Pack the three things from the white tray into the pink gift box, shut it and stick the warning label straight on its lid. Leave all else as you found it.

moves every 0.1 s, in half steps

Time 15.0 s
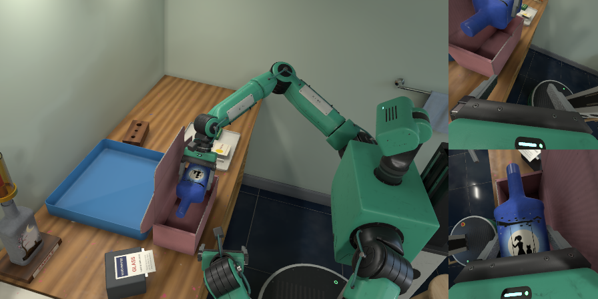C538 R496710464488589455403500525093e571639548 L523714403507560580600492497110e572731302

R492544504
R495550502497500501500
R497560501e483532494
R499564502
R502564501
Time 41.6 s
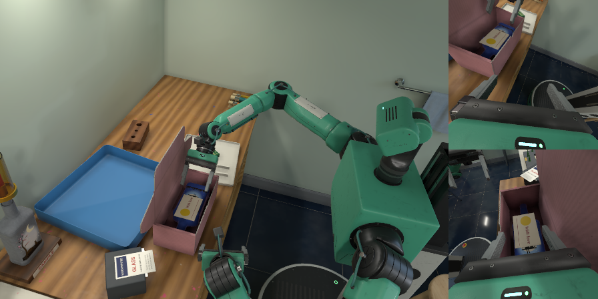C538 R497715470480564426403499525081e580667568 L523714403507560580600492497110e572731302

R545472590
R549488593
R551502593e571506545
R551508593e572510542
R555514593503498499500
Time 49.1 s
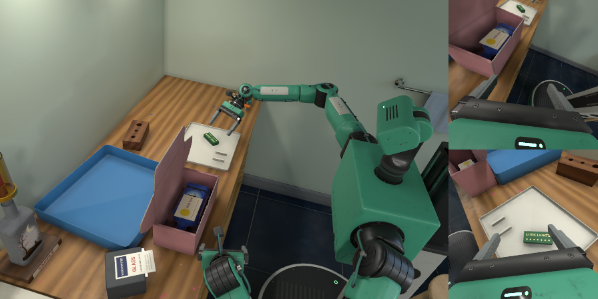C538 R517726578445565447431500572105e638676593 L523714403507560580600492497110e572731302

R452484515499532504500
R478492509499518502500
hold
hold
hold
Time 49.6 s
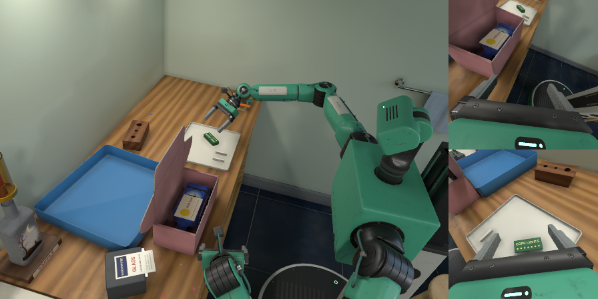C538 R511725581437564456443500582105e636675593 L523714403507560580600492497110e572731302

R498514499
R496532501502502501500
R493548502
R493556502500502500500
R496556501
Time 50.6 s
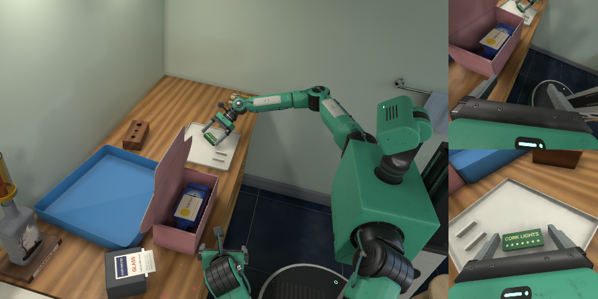C538 R509744582437564457444500583105e631680592 L523714403507560580600492497110e572731302

R501498498
hold
R503498499500500500476
hold
hold
hold
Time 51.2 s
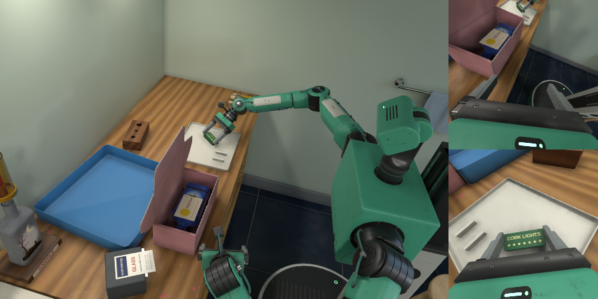C538 R509744582437564457444500583084e631681592 L523714403507560580600492497110e572731302

R501494498
R503478499500500500497
R506458496
R508438482500496500500
R509428461500490500500
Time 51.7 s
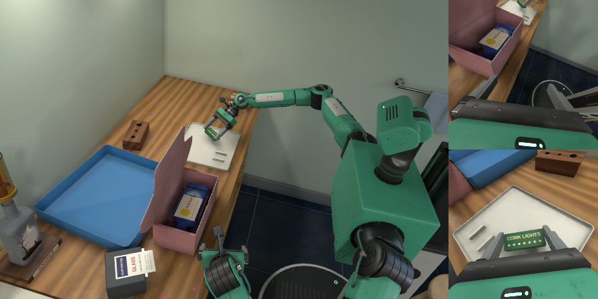C538 R510734579437564456442500582083e634678592 L523714403507560580600492497110e572731302

R505436430500482500500e496478499 Le496500501
R501454403500476500500
R500464390500472500500
R501468386500470500500
R502468389500470500500
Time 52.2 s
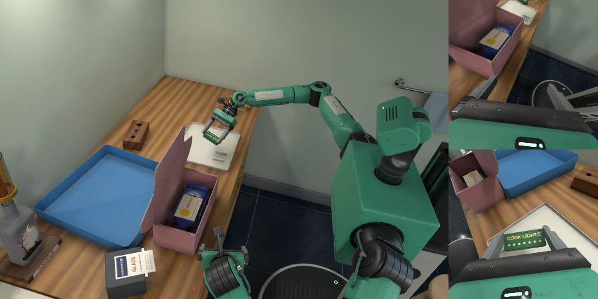C538 R510723552450564442424500565083e630675592 L523714403507560580600492497110e572731302

R502466389500470500500e455488491
R503466387500470500500e447484488
R501468386500472500500e448482486
R500470388500472500500
R498472389500472500500
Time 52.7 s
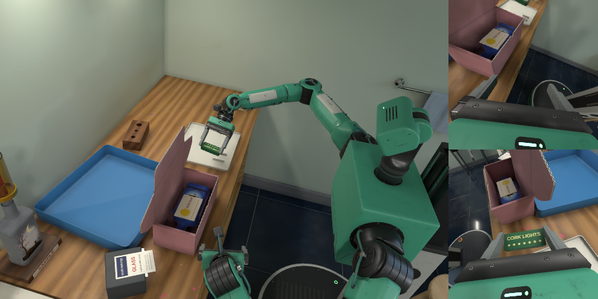C538 R509715521468565431409500542083e616671589 L523714403507560580600492497110e572731302

R493476390499476502500
R489482390499482502500e426484468
R480486392500486500500
R473490394500490500500
R469496394498494499500
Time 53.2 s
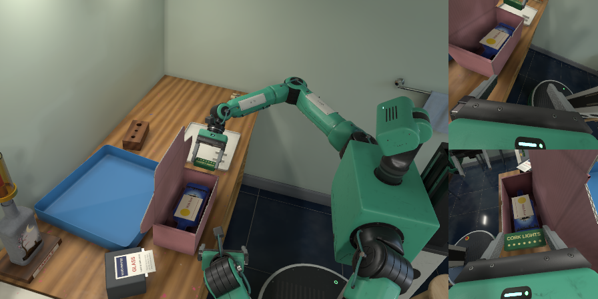C538 R503712491478565427404500528083e597667580 L523714403507560580600492497110e572731302

R469500394498494499500
R469508400e424496444
R471518406499496502500e432498445
R475532418e440508448
R479546432
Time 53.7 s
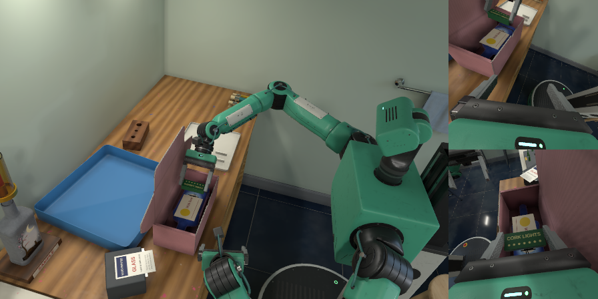C538 R495718465481564426403500524083e577667565 L523714403507560580600492497110e572731302

R485552452
R493550472
R498538489
R501526498
R503512503
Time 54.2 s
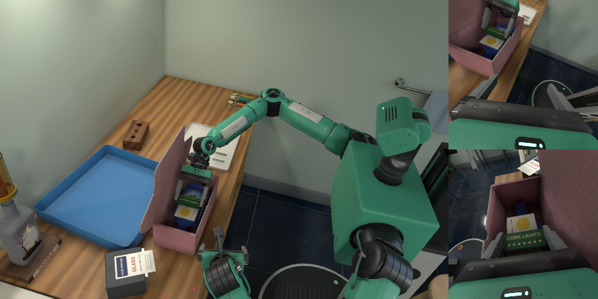C538 R493728459481564426403500525083e571673560 L523714403507560580600492497110e572731302

hold
hold
R502500501
R502500501500500500509 L500498500500500500460
L493492502497500501460
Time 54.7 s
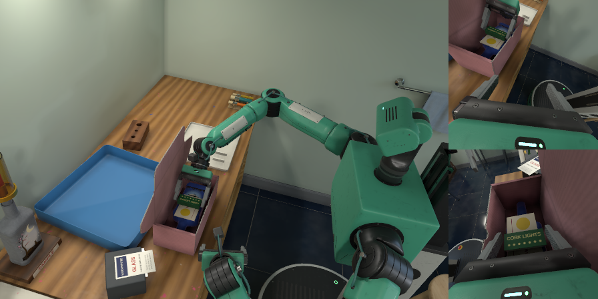C538 R493729460481564426403500525092e571673560 L523714403507560580600492497106e572731302

R502496501 L487484502495502502460
R504478501 L476476502493504502460
R508458507 L463470502490504503470
R517440529 L452462505486506504500
R528430554502500501500 L444456504484506505500
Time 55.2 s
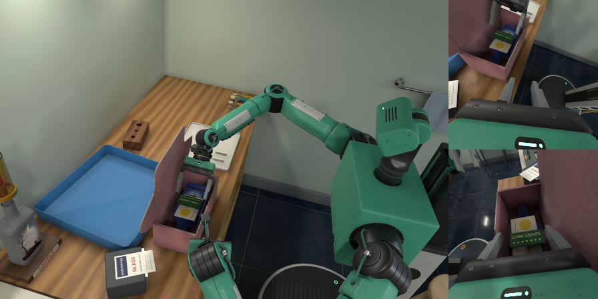C538 R495719464481564426403500525092e574669563 L512706403509568573600494493036e560725308

R532430574507500498500e548458540 L439454505484506505500
R534434586511500498500e549454536 L435454503481506506500
R532438591518500496500e550452532 L433456505481508506500
R529442594526498492500e542448521 L433458505481508506500e442426535
R524440597530498491500e537444510 L431462504481506506500e451408521
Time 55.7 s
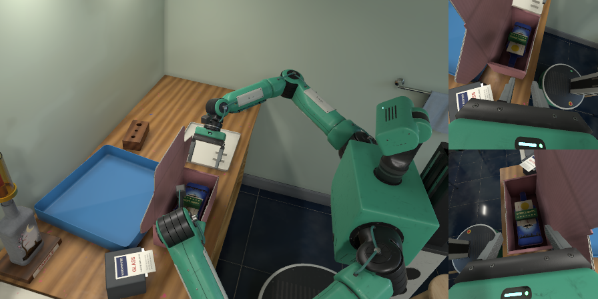C538 R503703485483574435403500525092e589656573 L495696405510578561599497487036e542709319

R525440599532500492500 L428464501481506506500e457406521
R526442598534500493500 L425470502481508506500e460410531
R519442598535500491500 L423476501480508508500e464412536
R500448593530500491500 L423484501478508507500e469414542
R473460584526500492500 L426488500480508508500e470426551
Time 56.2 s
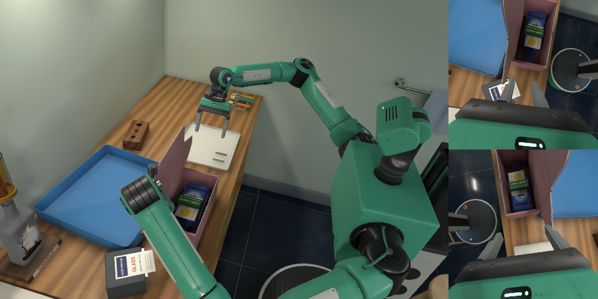C538 R506687514490592461403500525092e597643574 L472688405510590543598499479036e531684328

R445484555518500496500 L436490501483506507500e474442550
R428502526509500499500 L449494501485504506500
R435510512 L464496500490504505500e488462534
R454510505 L477498500e492478525
R478504501
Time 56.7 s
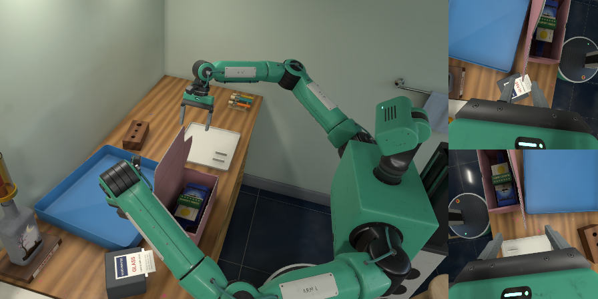C538 R491687521492594467403500525092e586642565 L461687405509594534597500475036e526672338

R496500499 L500498500499500502500
R501498498 L503498499
hold
hold
hold
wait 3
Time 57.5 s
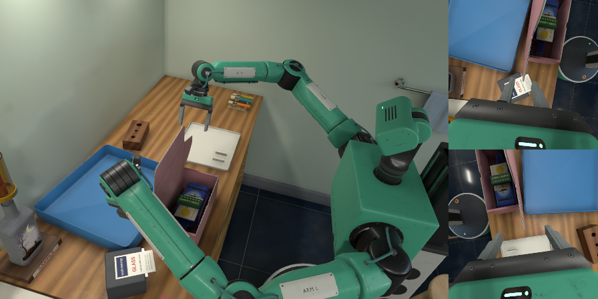C538 R491688521491594467403500525092e585642564 L461687405508594533597500475036e526672338

R501508496500500500460 L505510504
R499520491500500500460 L506522506
R496528486500500500460 L506530508
R496532486500500500469 L505534510
R498534487 L507534511
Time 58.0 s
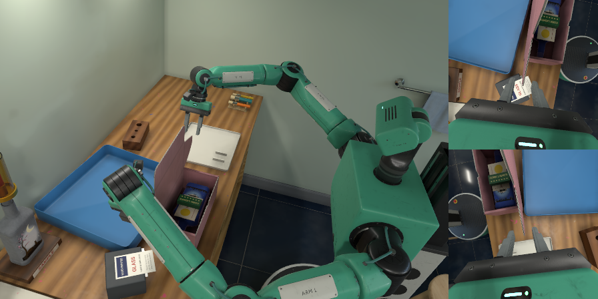C538 R490694518491594467403500525036e583644564 L461693407508594533597500475036e526676338

R500532487 L507530511
R502528488 L505528510
R501522492 L504522508
R501512496 L504512506
hold
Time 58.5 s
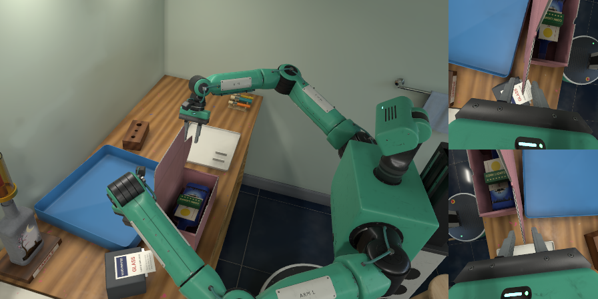C538 R489701516491594467403500525036e582647564 L462700410508594533597500475036e527679337

R503498499
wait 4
R502498501
hold
hold
R502496501500500500464 L501496498500500500464
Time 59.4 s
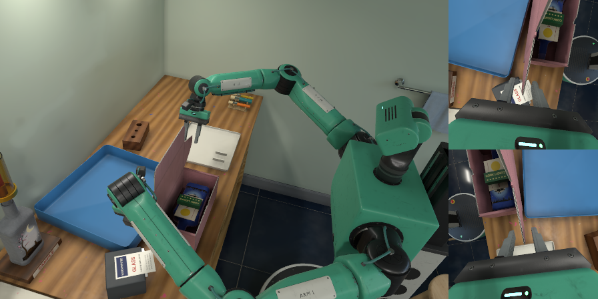C538 R489701516491594467403500525036e582647564 L462700410508594533597500475034e527680337

R501494503
L501496498
L503496499500498500500
R507498498500510500500 L510496497500490500500
R516498495499522502500 L516498495500480500500
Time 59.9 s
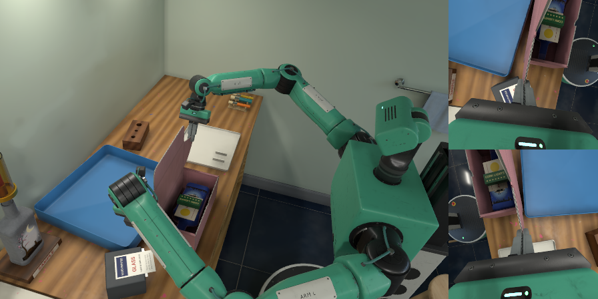C538 R489700516491594467404501528002e582647565 L462700410507594533598500478002e527680336

R524498491501530503500 L525498496500470500500
R527498488499538502500e525480513 L530498498500460500500
R529498484500546500500e526474509 L534498501500454500500
R530498481500550500500e525472507 L537496504501450498500
R532498475500554500500e522466499 L540496507501446498500
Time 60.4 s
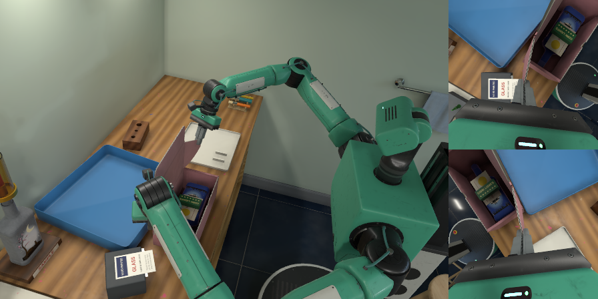C538 R497700512477594474425500566002e591641569 L471700409492594533597501522002e531682326

R531498471500558500500 L542496512500442500500
R529498465500560500500 L542498519500440500500
R526498462500560500500 L539496522501440498500
R520498460500558500500 L536496525501442498500
R514498458501556498500 L533496528501442498500
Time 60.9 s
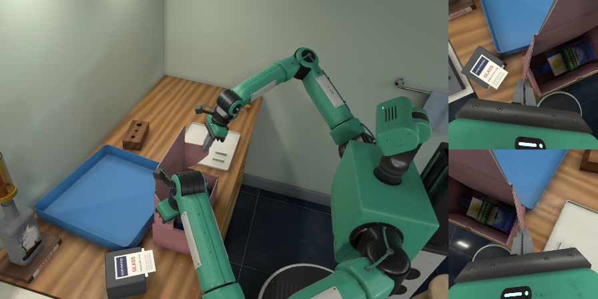C538 R503700502466594491474500597002e594629564 L481700415475594523569500573002e533681323

R510498459501554498500e471468454 L528496531501444498500
R507500462500550500500e468480457 L523496533500450500500
R503500465499546502500 L519498532501454503500
R502502469501540503500 L517498529503460503500
R505506472501530509500e477492469 L518502521506470508500
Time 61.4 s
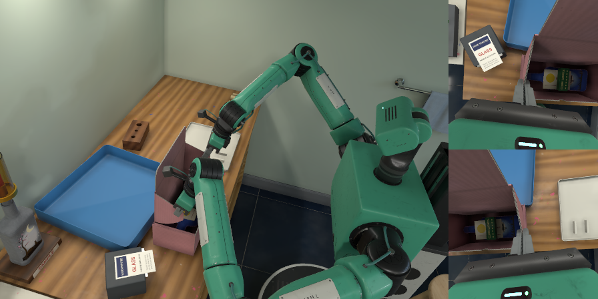C538 R504701493464593507520500598002e588620551 L486701422465593510529500596002e529679332

R512512479503522516500e483506488 L520508515507478517500
R516520484505512523500e491506497 L522516510507488523500
R520524490507502528500e494514506 L521520501509498529500
R522528493509498530500e489526513 L522524497508504532500
R519532494509498530500e482528509 L522528499508504532500
